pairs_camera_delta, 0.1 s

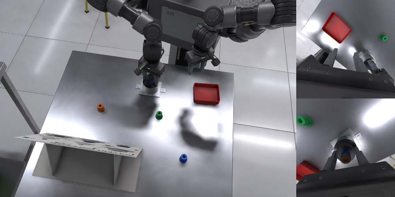R 13 -89 1420, -2 54 84, -86 -43 26, 53. L 208 -125 1338, -2 54 84, -91 34 -25, 50. Camera 1218, 2 -54 -84

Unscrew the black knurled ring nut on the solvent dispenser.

R: position x=+1 y=-3 z=-3 rotation rx=+0.3 ry=-6.1 rz=-9.4 grip=-12 | L: position x=+0 y=-1 z=+0 rotation rx=-0.1 ry=+0.0 rz=+0.0
